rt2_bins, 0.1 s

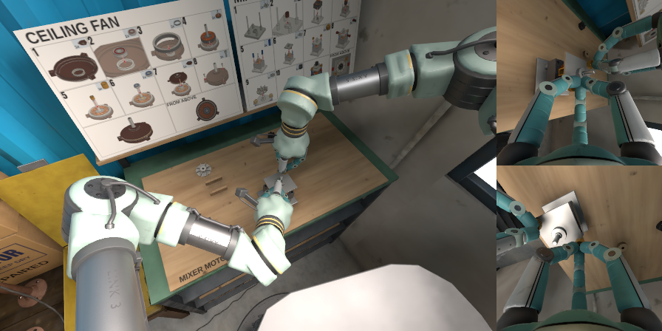R 527 -44 147, -1 0 -100, 77 -63 -1, 3, tips 0 -10 147, 8 5 147, -8 5 147. L 461 2 138, 77 -40 -50, 44 -23 87, 0, tips 0 10 146, 7 -1 146, -6 -1 145. Base. Camera 186 145 683, 56 -13 -82, -24 -97 -1

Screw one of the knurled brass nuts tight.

0 128 128 128 128 128 168 250 128 128 128 128 128 128 128 128 128 128 128 128 128 128 128 255 128 128 128 128 128 128 128 128 128 128 128 128
